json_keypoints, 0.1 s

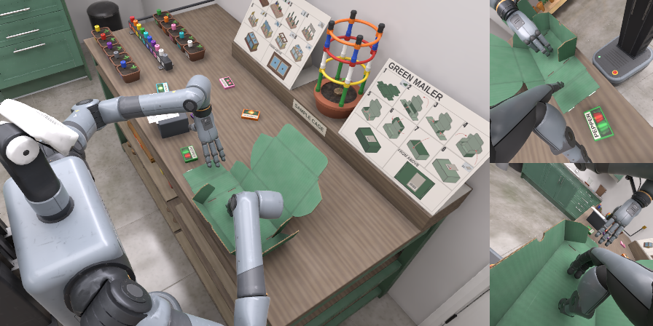R 473 14 819, 1 1 -100, -7 100 1, 49, tips 16 14 123, 26 79 125, 6 82 124, -13 40 64. L 490 327 879, -3 45 -89, -6 89 46, 96, tips 17 16 120, 33 -143 96, 6 -154 101, -22 -144 97. Base. Camera 144 -531 1819, 35 56 -75, 86 -51 2
{"right": {"points": [472.4, 12.9, 938.7, 475.8, -20.8, 818.5, 471.0, 48.3, 818.9], "thumb": [16.2, 14.5, 122.9], "index": [26.5, 78.9, 124.5], "middle": [5.6, 81.7, 124.4], "ring": [-13.2, 40.2, 64.2]}, "left": {"points": [494.4, 272.6, 985.6, 486.8, 378.7, 905.3, 493.6, 275.7, 852.4], "thumb": [16.6, 16.4, 120.5], "index": [33.4, -143.2, 96.2], "middle": [5.6, -153.6, 101.2], "ring": [-21.9, -144.2, 97.2]}, "base": [0.0, 0.0, 0.000]}

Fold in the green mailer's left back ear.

{"right": {"points": [473.5, 10.8, 927.5, 475.8, -25.1, 807.2, 470.9, 48.6, 807.8], "thumb": [17.2, 11.8, 123.2], "index": [26.4, 81.3, 124.3], "middle": [5.6, 82.7, 124.4], "ring": [-13.3, 40.0, 64.4]}, "left": {"points": [542.9, 277.9, 978.6, 535.4, 385.3, 900.1, 541.3, 283.2, 845.5], "thumb": [16.5, 16.1, 120.2], "index": [33.7, -145.5, 92.4], "middle": [5.6, -154.6, 100.2], "ring": [-22.2, -144.5, 96.9]}}
